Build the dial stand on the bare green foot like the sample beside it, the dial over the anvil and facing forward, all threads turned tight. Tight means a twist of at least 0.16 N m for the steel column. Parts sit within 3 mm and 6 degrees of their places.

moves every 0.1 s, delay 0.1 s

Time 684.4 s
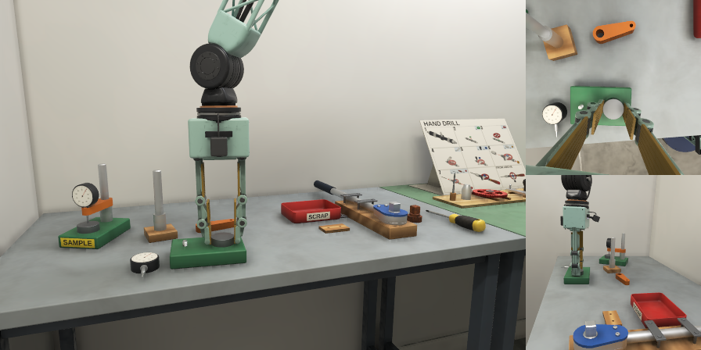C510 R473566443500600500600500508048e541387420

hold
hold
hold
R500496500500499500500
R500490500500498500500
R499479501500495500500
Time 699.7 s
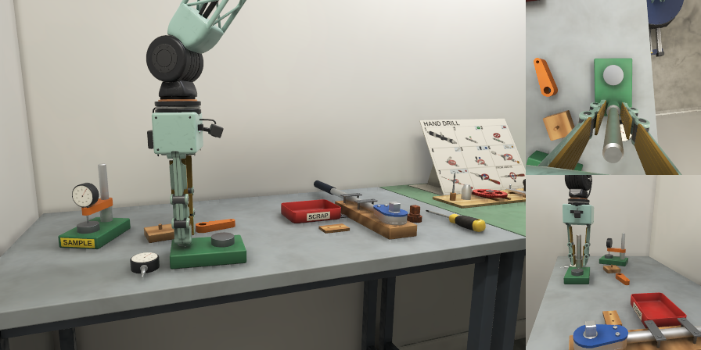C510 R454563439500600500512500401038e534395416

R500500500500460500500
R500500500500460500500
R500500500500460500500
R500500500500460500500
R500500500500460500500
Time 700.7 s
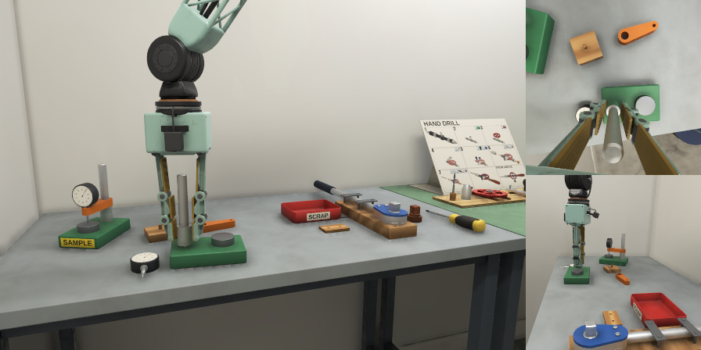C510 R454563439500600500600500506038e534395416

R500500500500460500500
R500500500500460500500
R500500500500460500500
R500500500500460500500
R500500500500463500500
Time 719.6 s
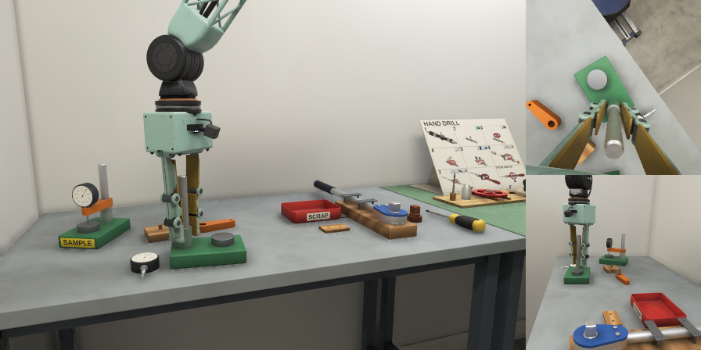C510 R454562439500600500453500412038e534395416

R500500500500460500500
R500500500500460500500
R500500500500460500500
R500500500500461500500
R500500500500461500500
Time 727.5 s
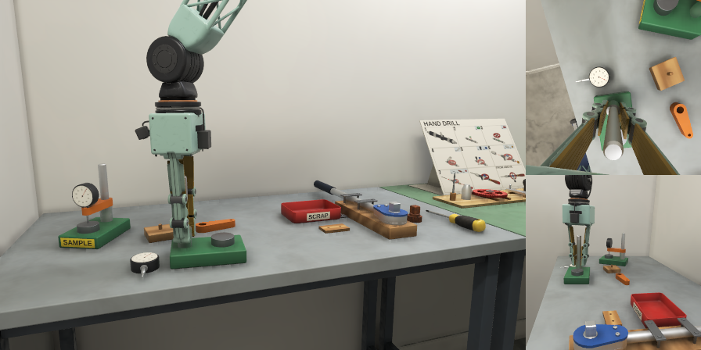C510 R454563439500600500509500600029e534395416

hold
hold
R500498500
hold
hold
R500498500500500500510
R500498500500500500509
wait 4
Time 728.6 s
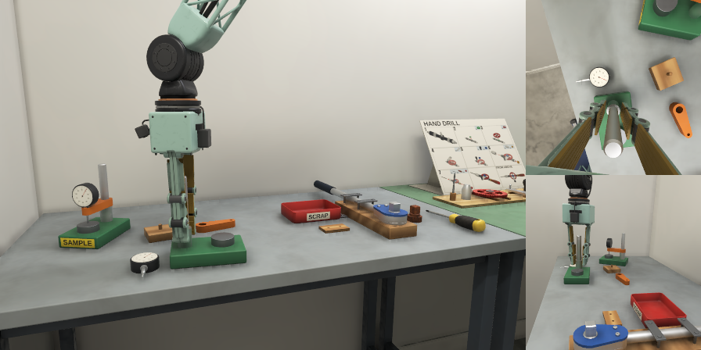C510 R454562439500600500509500600038e534395416

R500500500500491500500
R500500500500475500500
R500500500500463500500
R500500500500460500500
R500500500500460500500
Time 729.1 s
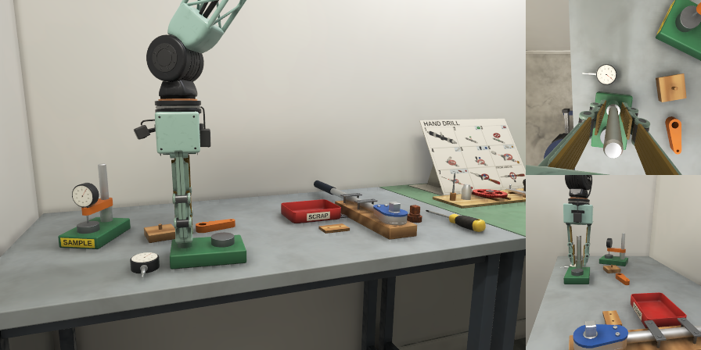C510 R454562439500600500477500597038e534395416

R500500500500459500500
R500500500500459500500
R500500500500460500500
R500500500500460500500
R500500500500460500500
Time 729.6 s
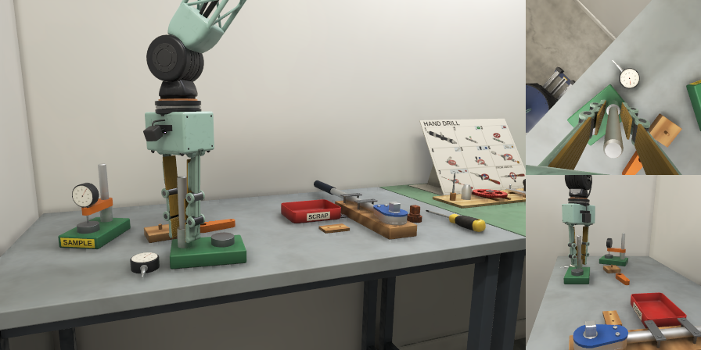C510 R454562439500600500416500554038e534395416

R501500500500460500500
R501500500500460500500
R500500500500469500500
R500500500500485499500
R500500500
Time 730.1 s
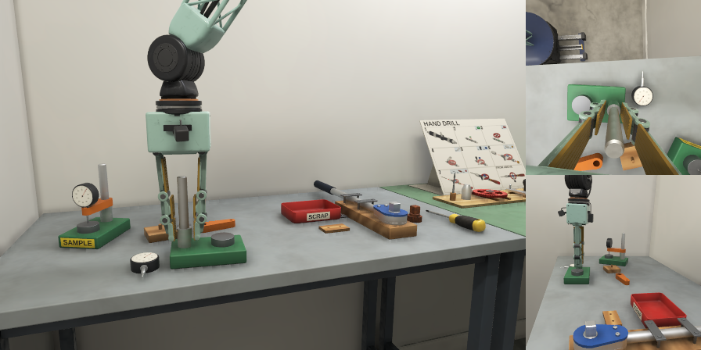C510 R454562439500600500401500486038e534394416

R500500500500500500500
hold
hold
hold
hold
R499501500
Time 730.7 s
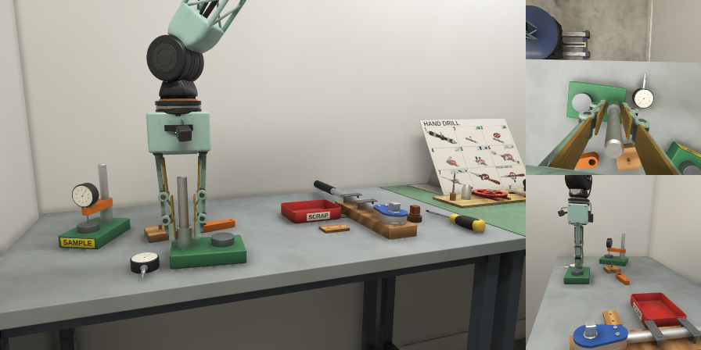C510 R454562439500600500402500483038e534395416

hold
hold
hold
R500500500500500500462
hold
hold
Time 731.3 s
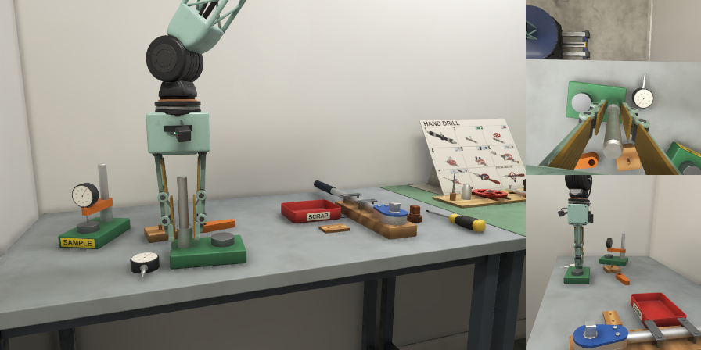C510 R454563439500600500402500483037e534395416

hold
R500500500500503500500
R500500500500517500500
R500500500500533500500
R500500500500540500500
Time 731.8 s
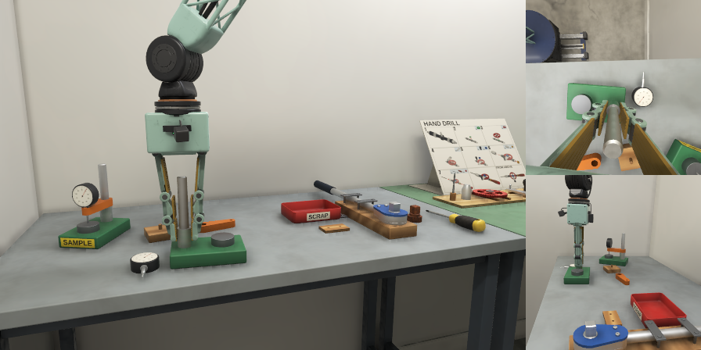C510 R454563439500600500401500487029e534395416

R500500500500541500500
R500500500500541500500
R500500500500541500500
R500500500500541500500
R500500500500541500500
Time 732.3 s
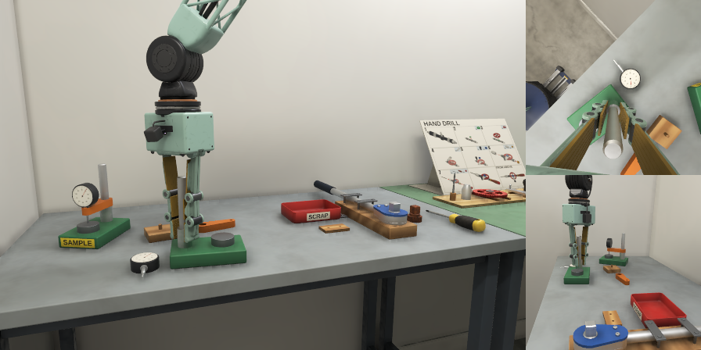C510 R454563439500600500424500564029e534395416

R500500500500540500500
R500500500500535500500
R500499500500529500500
R500499500500523500500
R500499500500518500500
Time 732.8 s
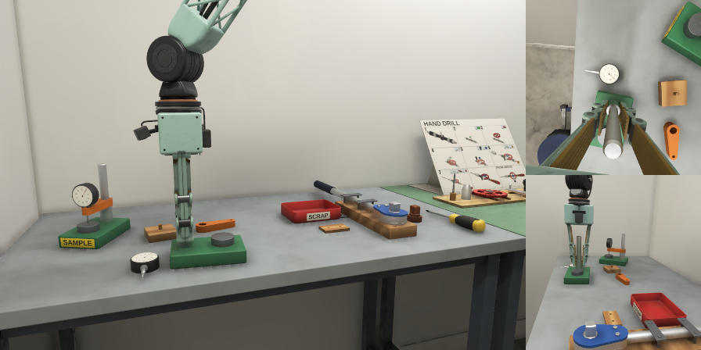C510 R454563439500600500476500597029e534395416

R500500500500515500500
R500500500500514500500
R499500500500511500500
R499500500500508500500
hold
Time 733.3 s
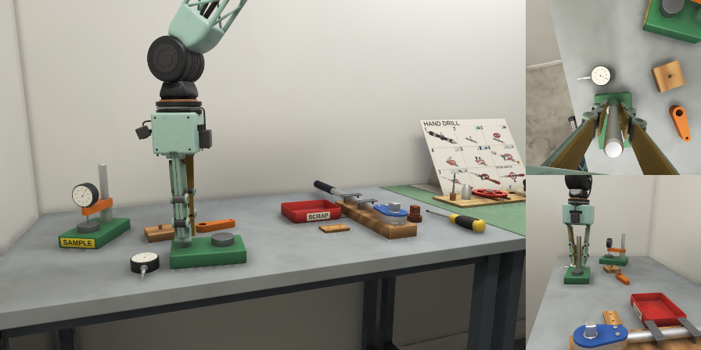C510 R454563439500600500505500600029e534395416

hold
R499500500500502501527
hold
hold
hold
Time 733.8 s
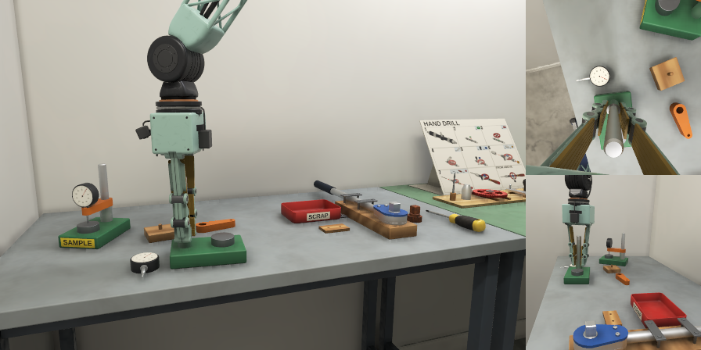C510 R454563439500600500508500600030e534395416

hold
hold
R500499500
R500494500500499500500
R500486500500498500500
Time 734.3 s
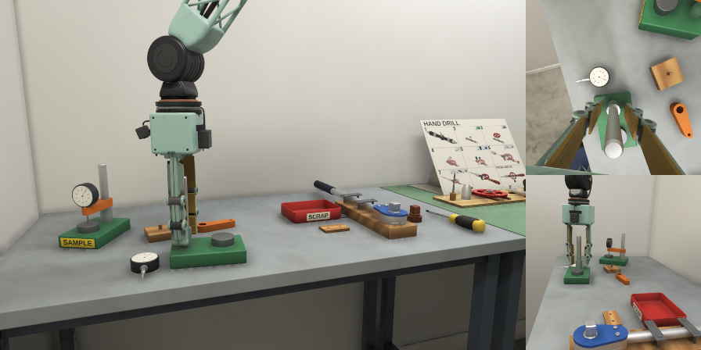C510 R454563439500600500509500600056e534395416

R500473500500497500500
R499460500500495500500
R500451500500493499500
R500448500500493499500
R500448500500493499500
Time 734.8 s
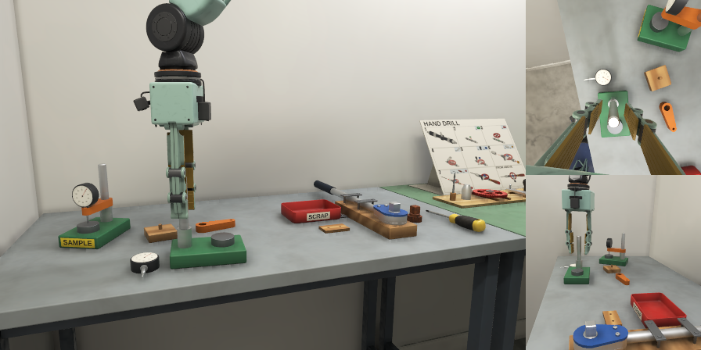C510 R454549439499600500503500600056e540385414

R500448502499493499500
R502452511499493499500
R504459523500493499500
R506480536500493499500
R508503545499493499500
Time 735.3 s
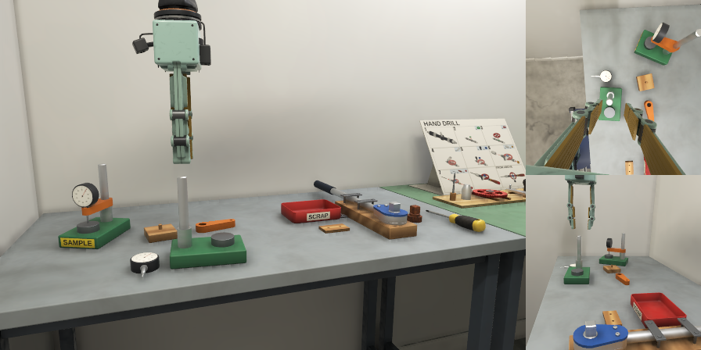C510 R455520444499600500488499599056e551372414

R508522548499493499500
R508529546500493500500
R507534542501493500500
R507537540501493500500
R507539537501493500500
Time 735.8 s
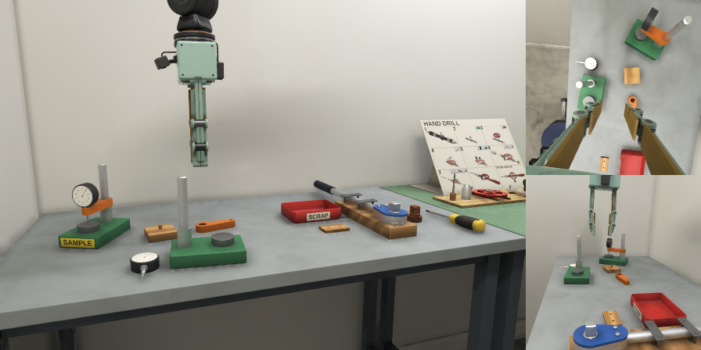C510 R459529467500600499475501597056e549380429

R507541535502493501500
R505543532502493501500
R505544529501493501500
R504542523501494501500
R504538517502495501500
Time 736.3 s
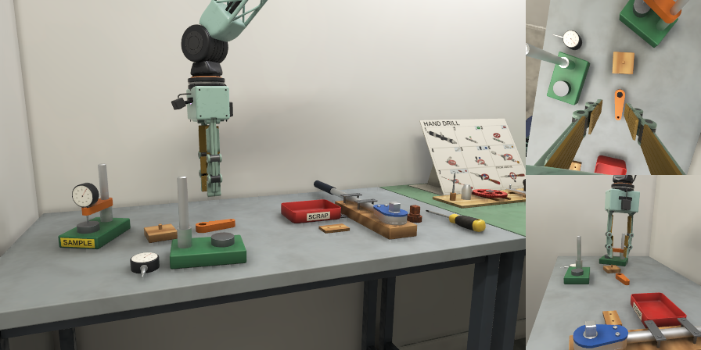C510 R462551485501600499462502592056e545395442

R502528509502496501500
R501518503
R500508500
hold
hold
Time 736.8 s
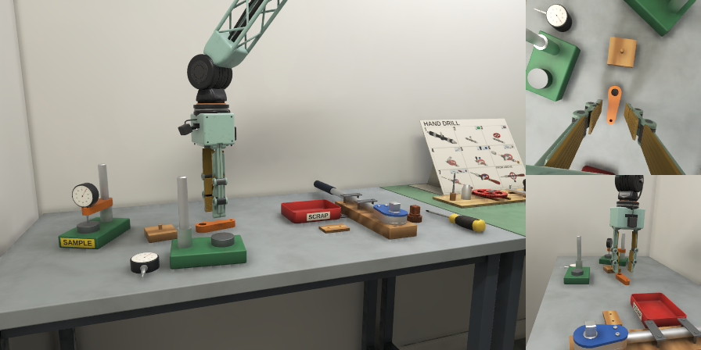C510 R463564490500600500456500590056e542403447

R499505499500500500500
R499511499
R499517499
R500519499
R500516500
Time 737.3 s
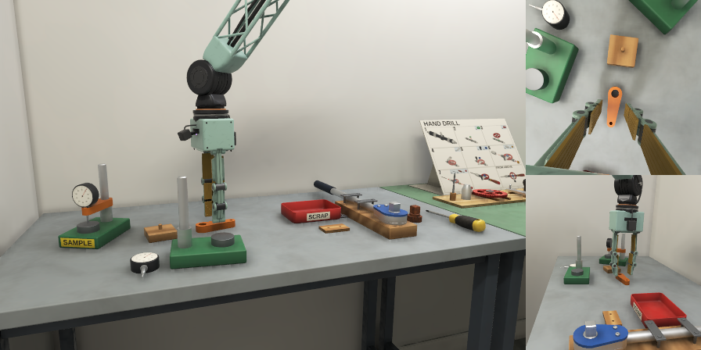C510 R463568489500600500456500590056e540406447

R500510500
R501504500
hold
hold
hold
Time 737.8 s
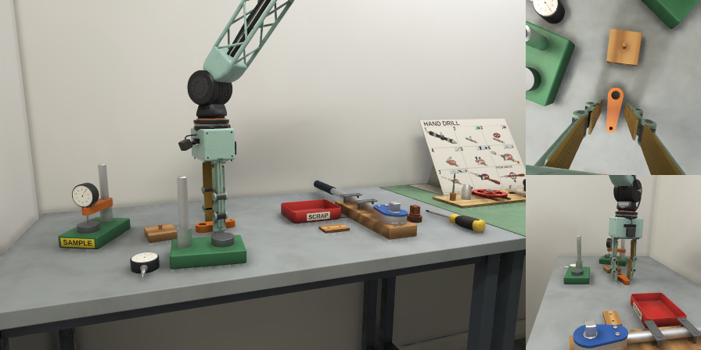C510 R463573489500600500456500590056e539409448

R499500500500500500460
R499500500500500500460
R500500500500500500460
R501500500500500500460
R500500500500500500467
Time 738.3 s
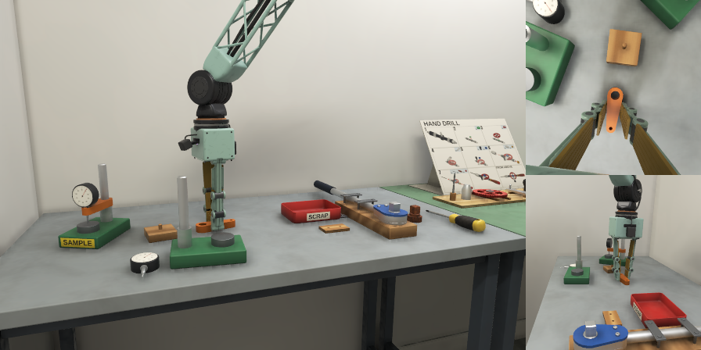C510 R463573489500600500456500590032e539409448

hold
R500499500
R500494500
R500485498500501500500
R500472492500502500500
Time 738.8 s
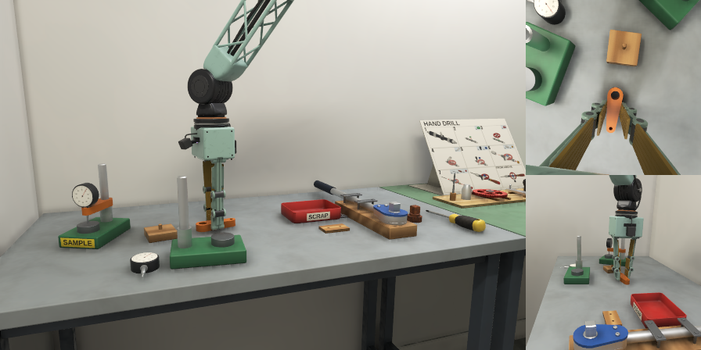C510 R463572489500600500457500590032e539408448

R500462485500504499500
R500457478500505499500
R499458472500505499500
R499458469499505499500
R499459467499505498500
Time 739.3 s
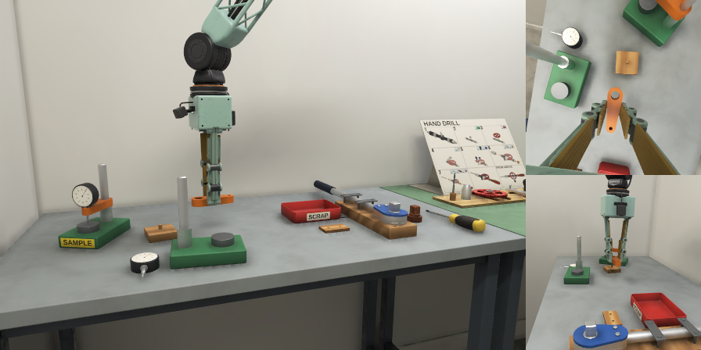C510 R463551479499600501464499593032e544393439

R500461466499505498500
R500463464499505499500
R499464463499505499500
R499465461499505499500
R499468459499505498500
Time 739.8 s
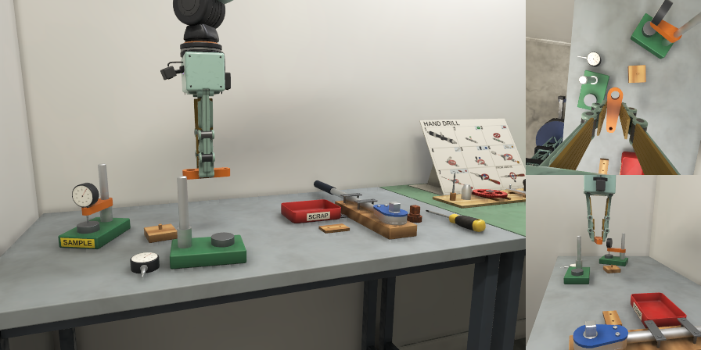C510 R462533462499600501472499596032e550378425

R500472459499505499500
R499486464499505499500
R500500471499504499500
R499509484
R500510495498501500500
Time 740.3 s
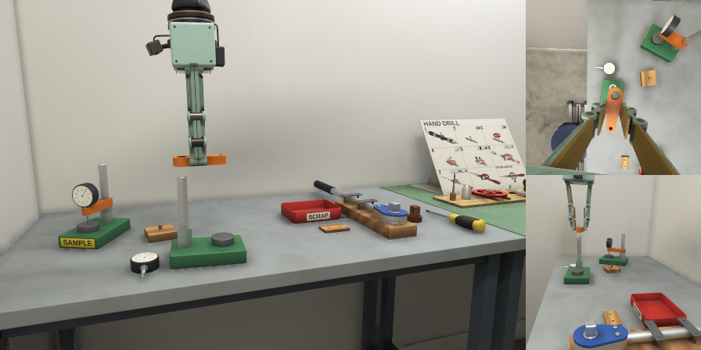C510 R462523442501600501481499598032e553369413

R500506500
hold
hold
hold
R500504500501501499500
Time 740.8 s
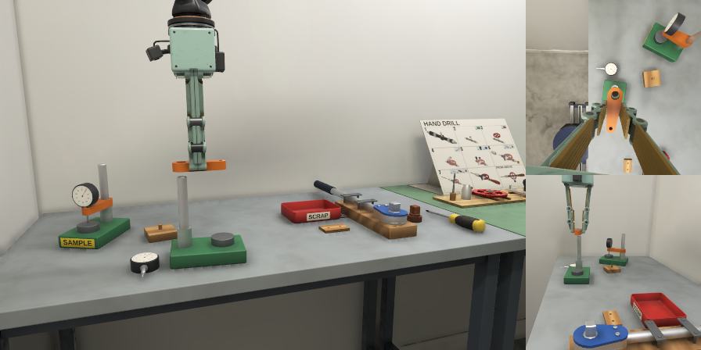C510 R462525440500600499482501598032e552371413

R500508500
R499511500501500500500
R500512500
R500515500
R500520500
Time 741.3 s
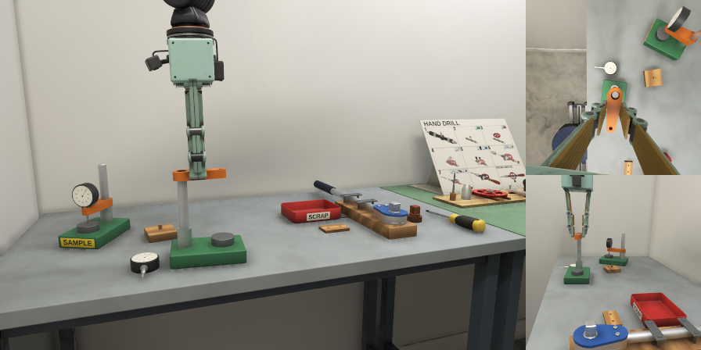C510 R462530440501600501483500598032e550373413

R500526500
R500532500
R500534500
R500532500
R500527500
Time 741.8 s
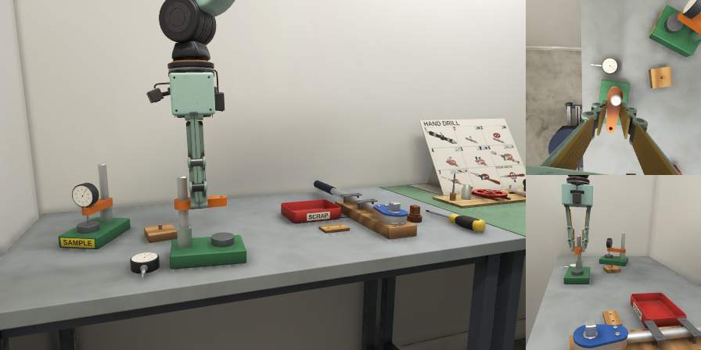C510 R462546440502600500483500598032e544381415

R500521500
R500515500
R500510500
R500505500
hold
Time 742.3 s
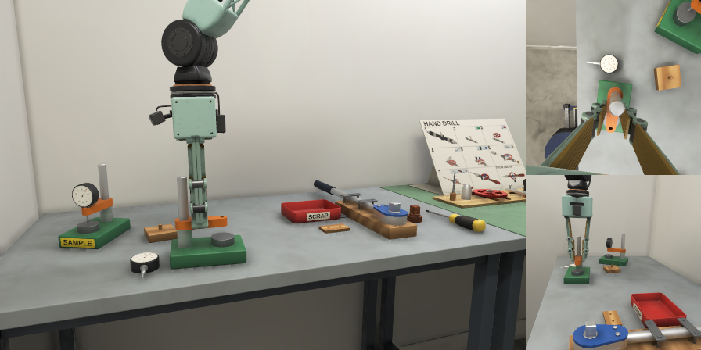C510 R462556440501600501482500598032e540387416

R500501500
hold
R500501500500500500533
hold
hold
hold
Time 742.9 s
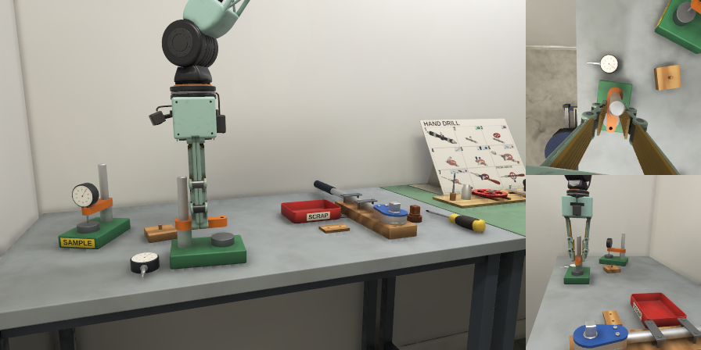C510 R462556440501600501482500598032e540387416

hold
hold
R500499500
R500493500
R500485500500499500500
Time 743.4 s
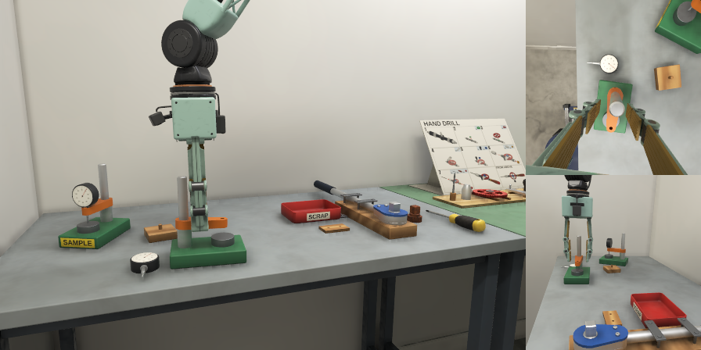C510 R462556440501600501482500598065e540387416

R500477500500494499500
R500474500499488498500
R500473500497484497500
R499474501497482497500
R497474503497482497500
